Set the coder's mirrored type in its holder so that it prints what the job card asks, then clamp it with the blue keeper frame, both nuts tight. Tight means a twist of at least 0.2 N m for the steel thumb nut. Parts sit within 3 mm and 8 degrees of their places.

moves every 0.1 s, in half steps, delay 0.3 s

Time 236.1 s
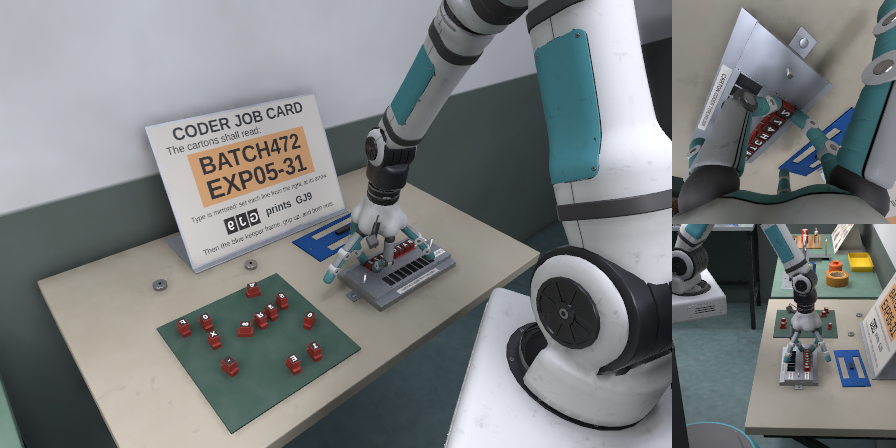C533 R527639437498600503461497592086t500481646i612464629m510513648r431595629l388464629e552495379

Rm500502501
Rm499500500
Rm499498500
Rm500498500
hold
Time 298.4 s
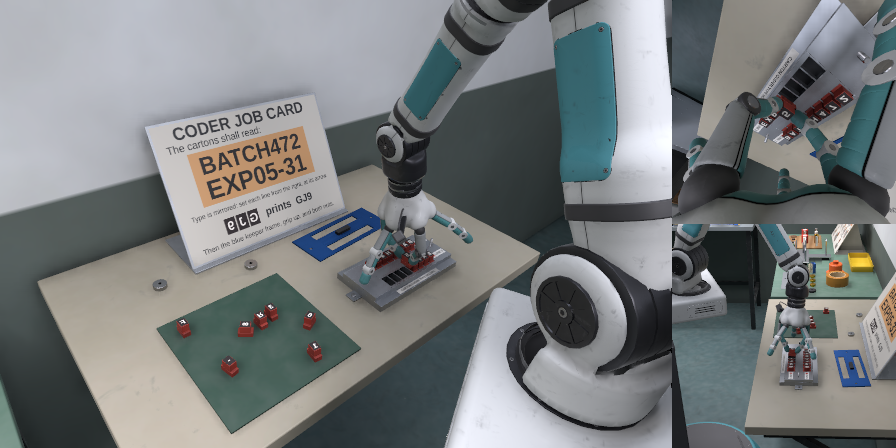C533 R544633435519598506463502593084t500484647i612464629m509513648r431595629l388464629e556491373

R501498498496498498500
R501500498491494496500
R500506500
R500510500
R501512498
R501512498
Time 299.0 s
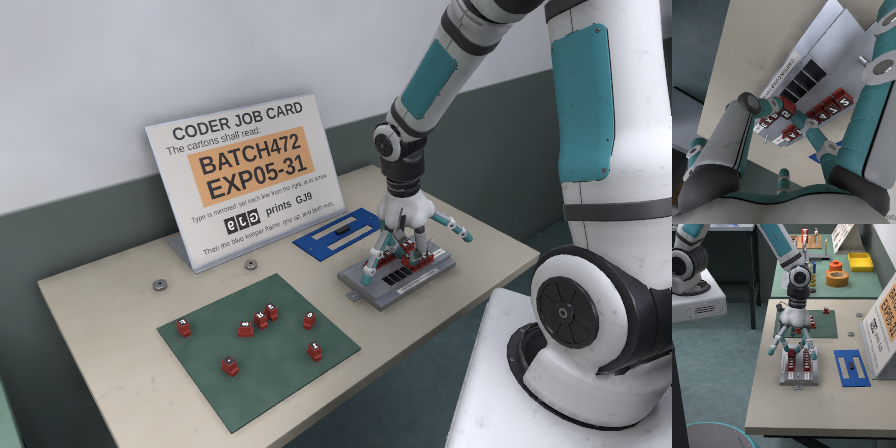C533 R544633435521598502460506592084t500484647i612464629m509513648r431595629l388464629e555492375

R501510498
R501506498
hold
R501500498
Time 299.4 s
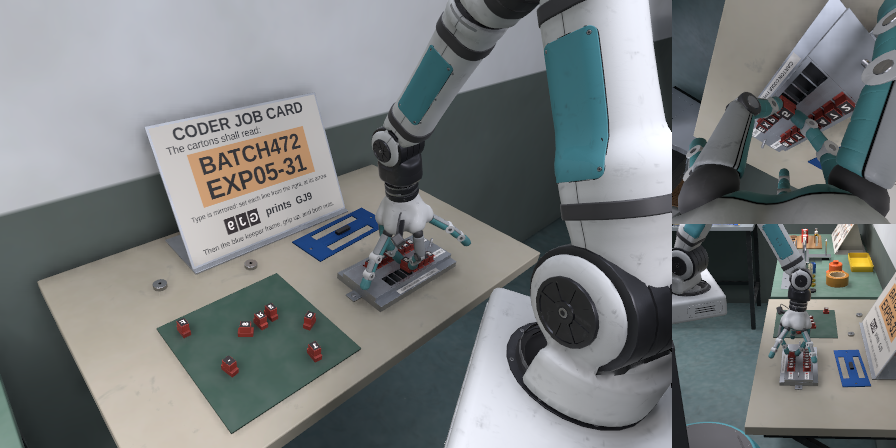C533 R544636435521598502461506592084t500484647i612464629m509513648r431595629l388464629e554493377

R499500497
hold
hold
R500500500
hold
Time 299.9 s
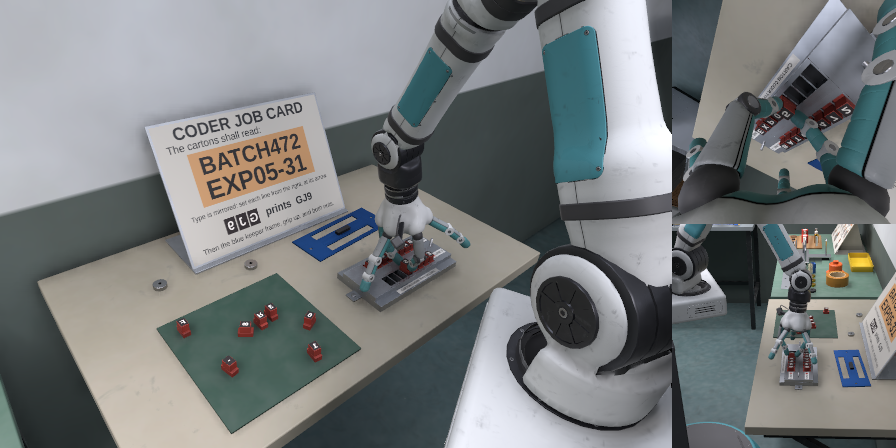C533 R544637435521598502460506592084t500484647i612464629m509513648r431595629l388464629e554493377

R499500502
R500500500
R500502500
hold
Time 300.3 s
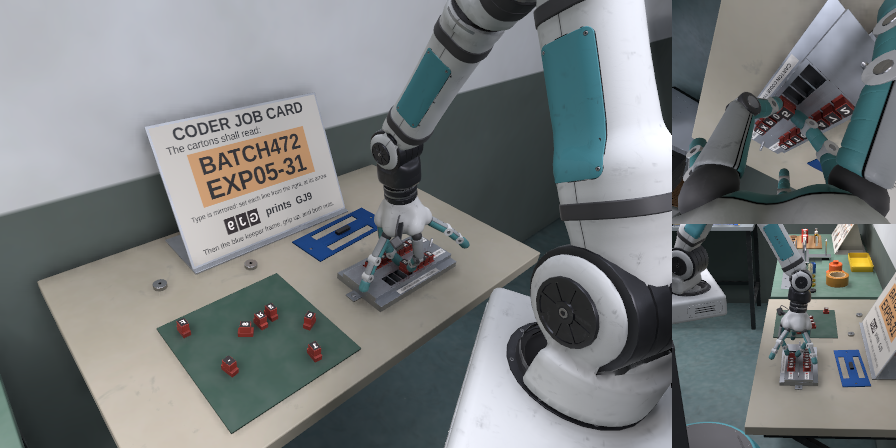C533 R543637435521598502461506592084t500484647i612464629m509513648r431595629l388464629e553494378

hold
hold
R503500499500500504500
R504502500498500508500
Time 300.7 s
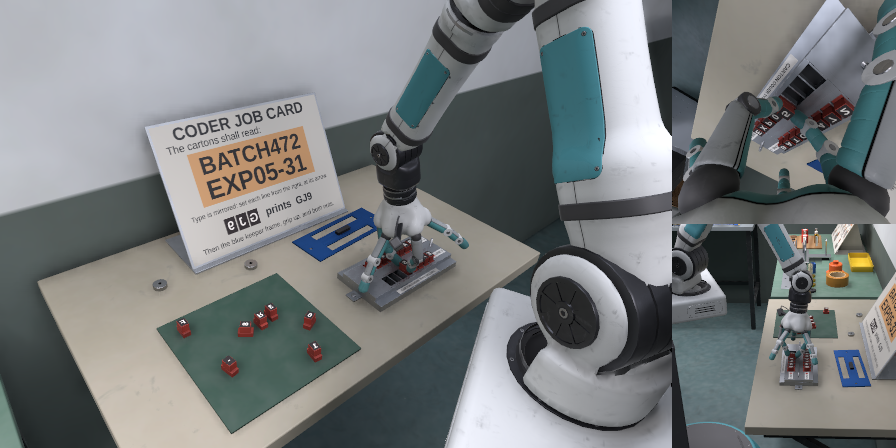C533 R543637435521598502461507592084t500483647i612464629m509513648r431595629l388464629e553494378

R507504499497498516500
R509506500496498522500
R511506501497500523500
R508506502499500520500
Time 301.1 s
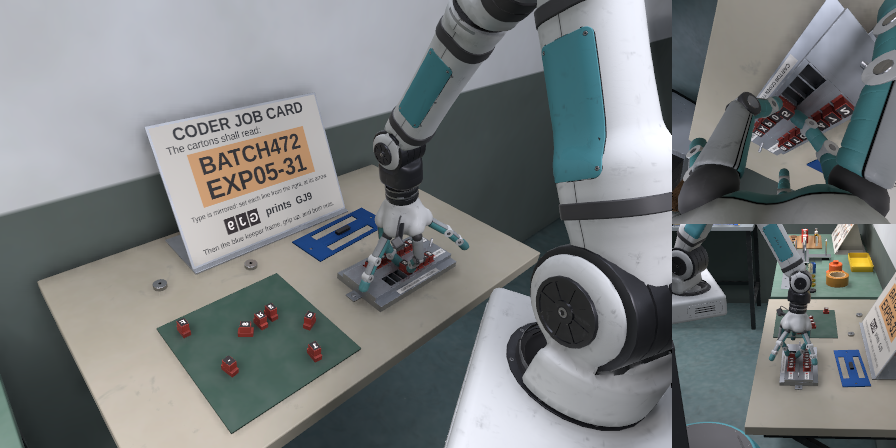C533 R544638435517599501460506591084t500483647i612464629m509513648r431595629l388464629e555494378

R506504501498500513500
R504502497499500506500
Rt500501499
hold
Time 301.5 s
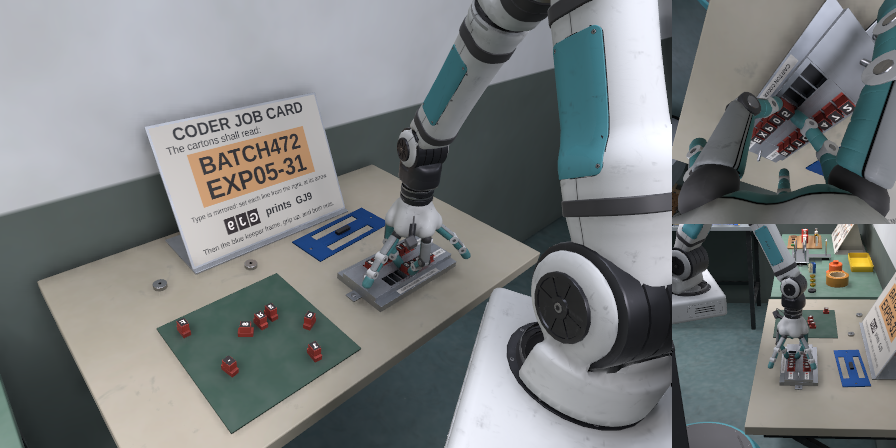C533 R545639435501600500459501591084t500483647i612464629m509513648r431595629l388464629e559493379

Rt500500499
Rt500501499
Rt500498500m501501500
Rt500498499
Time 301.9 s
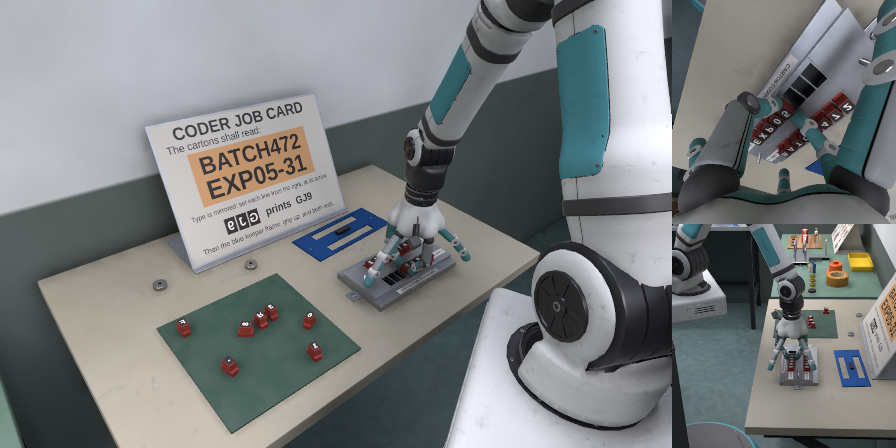C533 R545639435500600499459500591084t500483647i612464629m509513648r431595629l388464629e560493379

hold
Rt500498499m501502500
Rt500496501m502502501
Rm502502501
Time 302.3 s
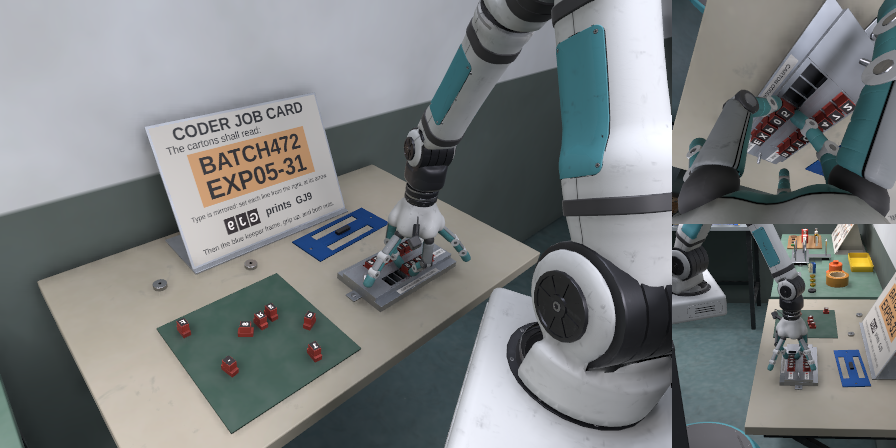C533 R545639435500600499459501591086t500481646i612464629m509513648r431595629l388464629e560493379

hold
Rm503502501
hold
hold
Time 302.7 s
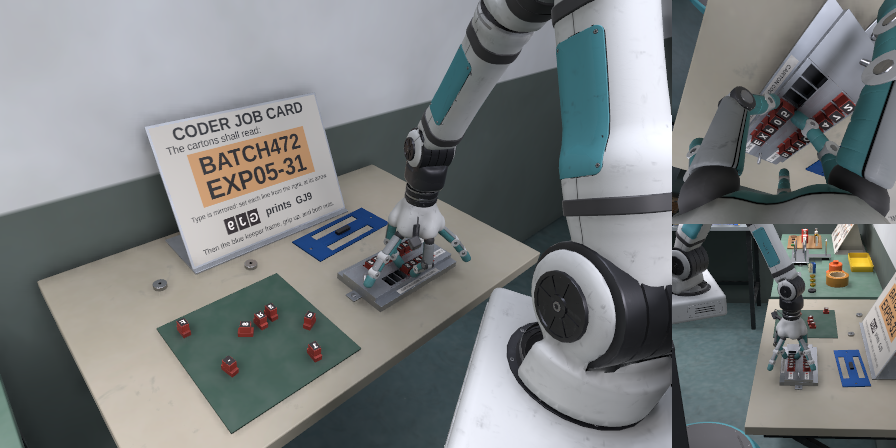C533 R545639435500600499459501591088t500477647i612464629m509514647r431595629l388464629e560493379

R496474496m501500501
R486454488m500499500
R457460465500496500500m500500499
R429482440500494500500m501502500
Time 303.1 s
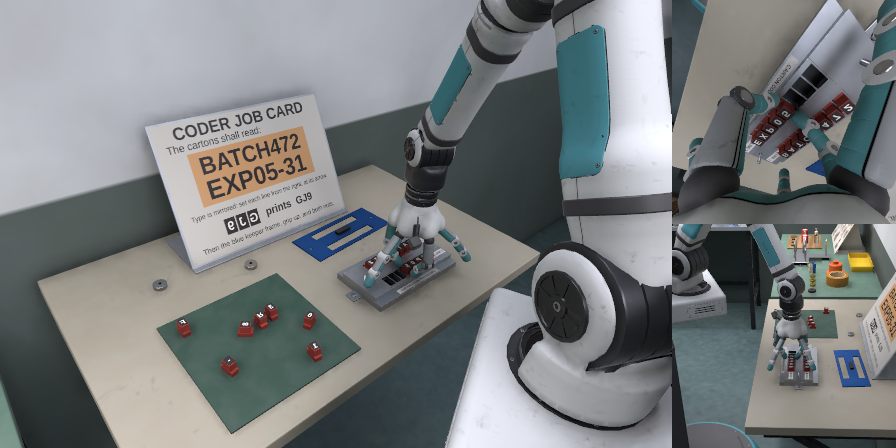C533 R545639435500600499459501591090t500477647i612464629m511515648r431595629l388464629e560492378

R411496427500494500500m501502500
R404500424499494502500t500501500
R400500422499494502500m501502500
R399500419499494502500
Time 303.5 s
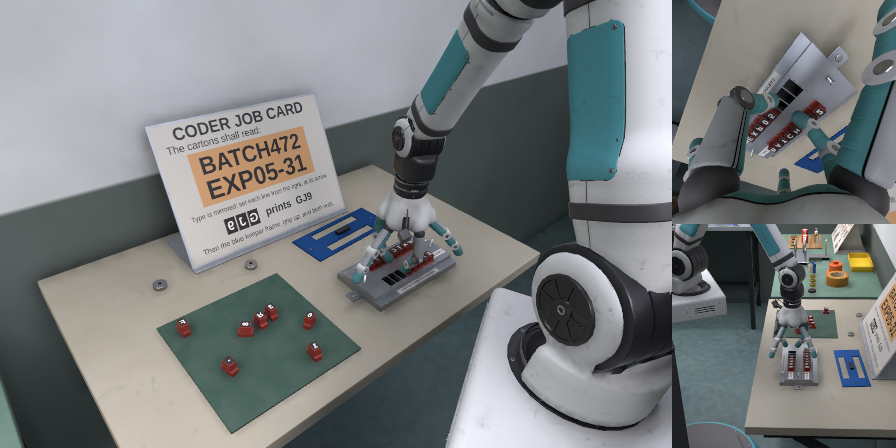C533 R534632426500600500457501590090t500477647i612464629m512515648r431595629l388464629e556489368

R399500419499494502500m500501500
R401500420499492502500
R400500422499492502500
R400500422499494502500
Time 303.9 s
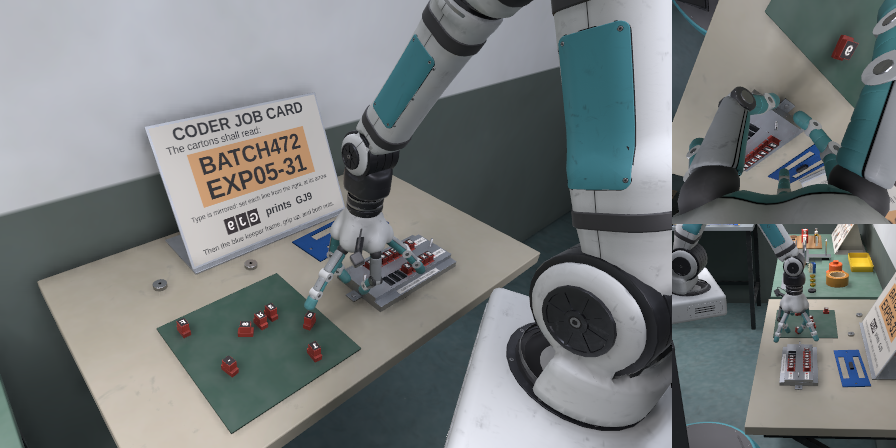C533 R512633409501600500453501588091t500478647i612464629m512517648r431595629l388464629e548488362

R401502420499494502500
R400502422499494502500
R406502424499494502500
R416506432499494502500
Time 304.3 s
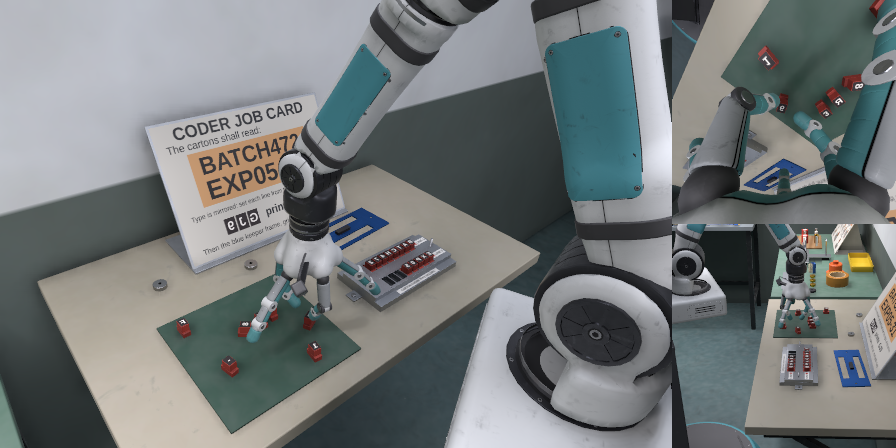C533 R491633392501600500448500586091t500478647i612464629m512517648r431595629l388464629e539489356

R440516450
R463522471498498504500
R484514488498498504500
R496504498
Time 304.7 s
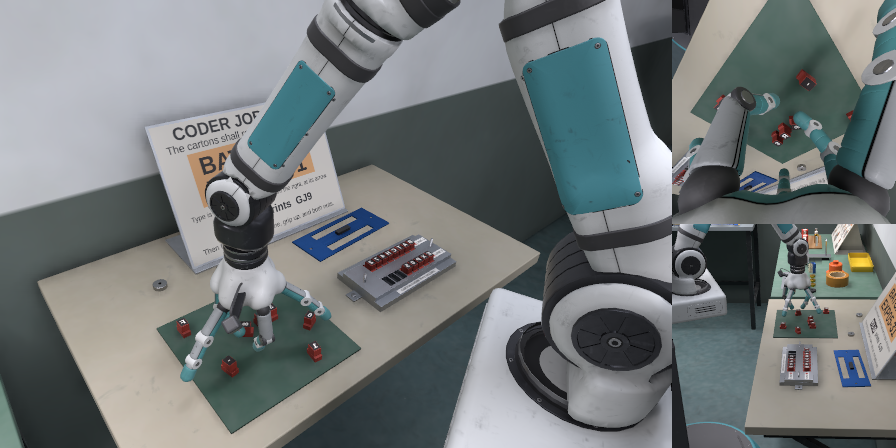C533 R470635376501600501445500583091t500478647i612464629m512517648r431595629l388464629e529493352

hold
hold
hold
hold
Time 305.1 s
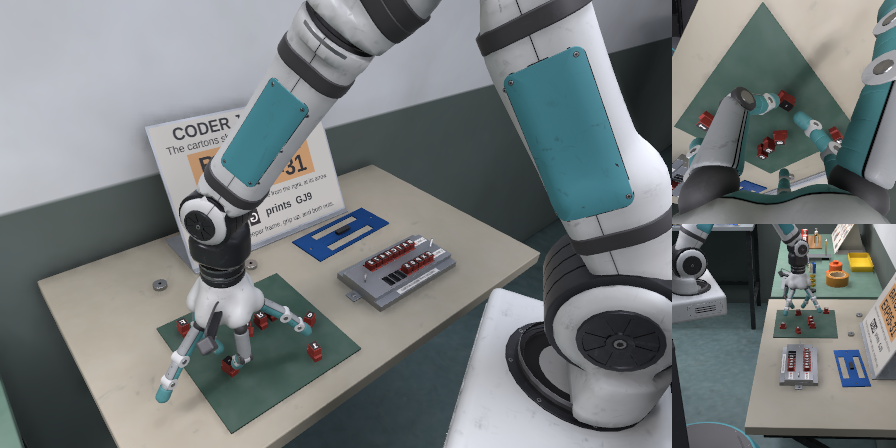C533 R468637374500600500444500583091t500478647i612464629m512517648r431595629l388464629e527494352

hold
R503498504
hold
hold
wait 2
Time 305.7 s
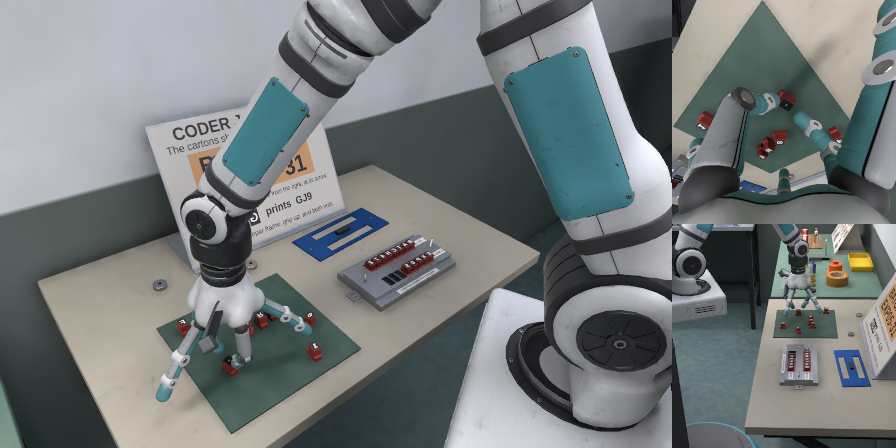C533 R468637375500600500444500583091t500478647i612464629m512517648r431595629l388464629e527494352

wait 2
R502506501
R502514501
R503518499
R503518499
R502514501500500500500
hold
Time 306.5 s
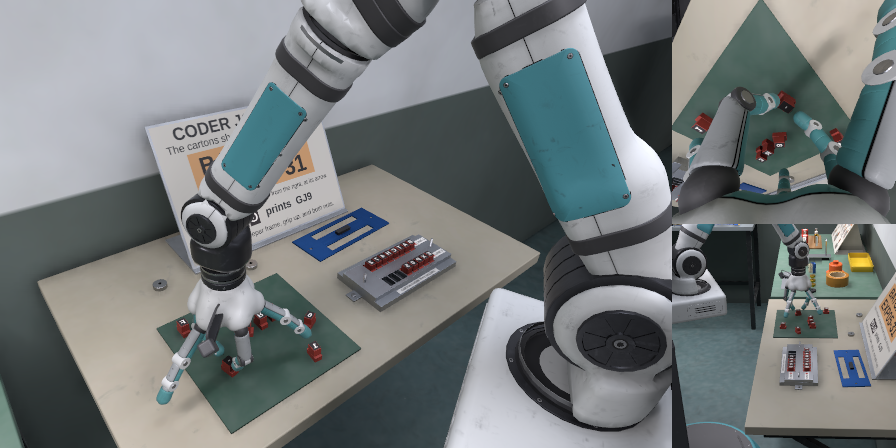C533 R468640375500600500444500583091t500478647i612464629m512517648r431595629l388464629e525496353

hold
hold
R504500500t500503500m499498500
hold
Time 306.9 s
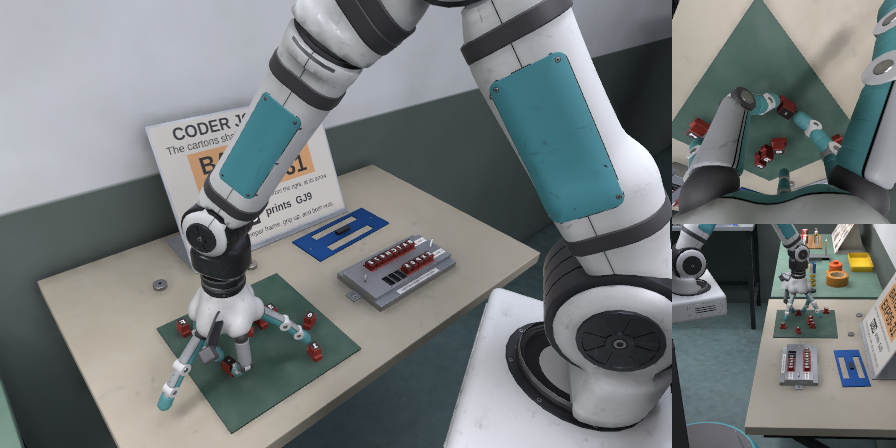C533 R468642375500600500444500583091t500478647i612464629m512517648r431595629l388464629e524497353

hold
R502498501t500503500
Rm499499500
Rt500503500m499499500
Rm499499500
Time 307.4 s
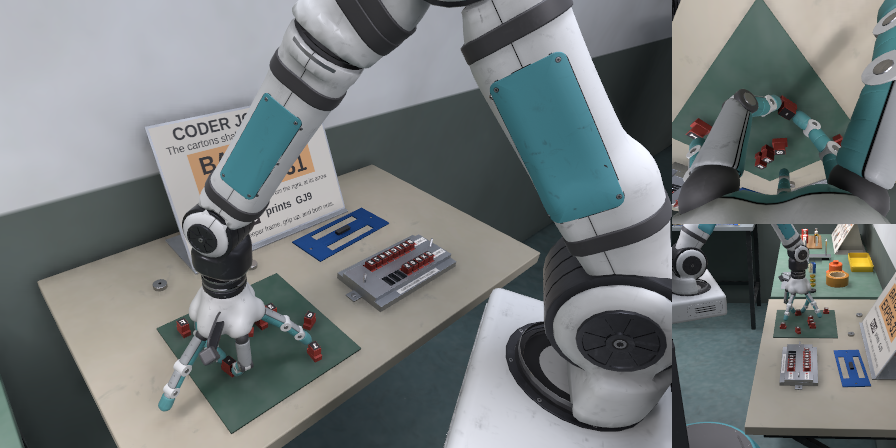C533 R468642374500600500444500583087t500481647i612464629m511516648r431595629l388464629e524497353

Rm499498500
hold
Rt500500499
hold
hold
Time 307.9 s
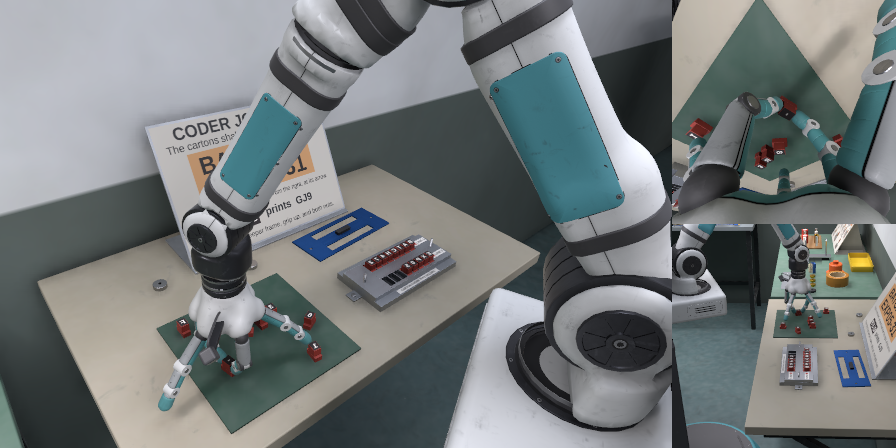C533 R468642374500600500444500583085t500484647i612464629m510514648r431595629l388464629e524497353

hold
Rm500498500
Rt500501501
R502494501t500502500
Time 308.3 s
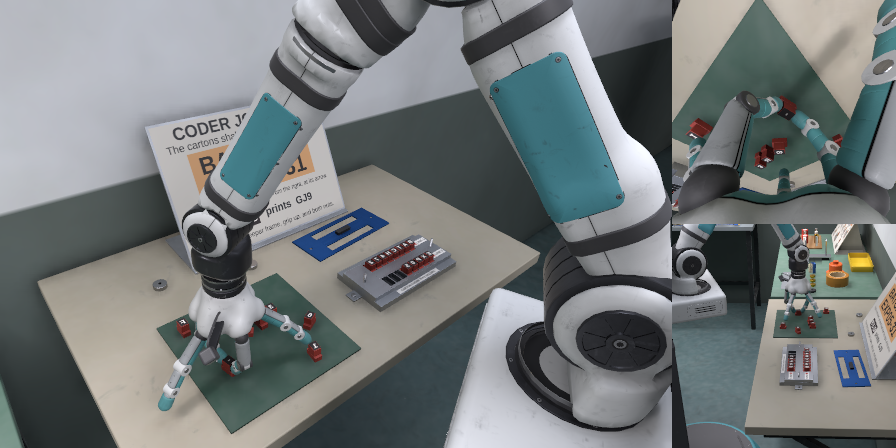C533 R468642374500600500444500583085t500483646i612464629m510514648r431595629l388464629e524497353

R502472501t500503500m499498500
R505450503m498498499
R522444518501502498500t500502499m497497498
R547450536500504496500t500500498
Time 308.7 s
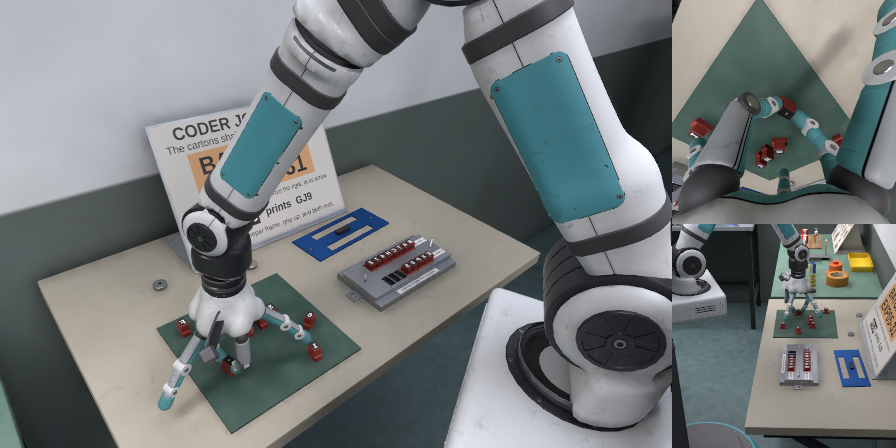C533 R468640375500600500444500583084t500484647i612464629m511514649r431595629l388464629e525496353

R570468557501506494500t500499499
R588486570502508492500
R600496578502508492500
R603498580502508492500
